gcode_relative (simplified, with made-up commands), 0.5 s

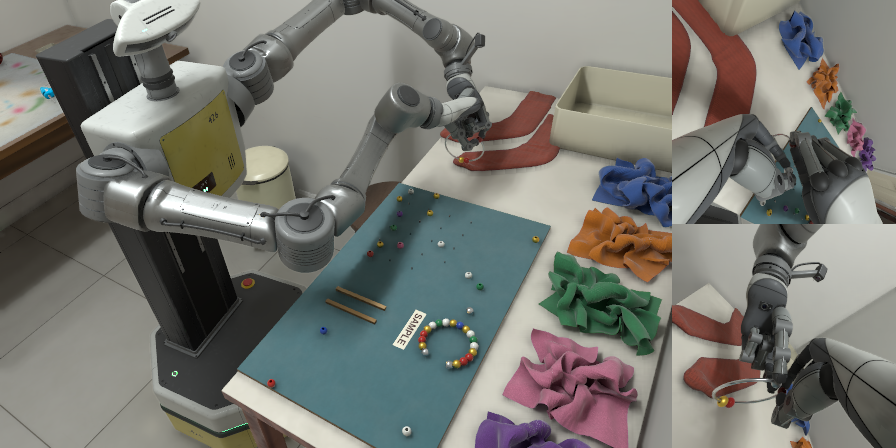R 648 303 123, 50 18 -85, 41 81 41, 0, tips 18 40 122, 19 63 123, 7 48 67, -11 47 60. L 603 308 139, 1 -98 -17, -58 -14 80, 1, tips 17 -38 134, 17 -63 135, 7 -49 68, -11 -47 60. Camera 888 -717 786, -41 64 -65, 89 45 -11

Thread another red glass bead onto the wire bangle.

T1 G91 G1 X1.0 Y0.2 Z-2.0
T2 G91 G1 X0.0 Y0.0 Z0.0 A0.0 B0.0 C0.0 S0.0
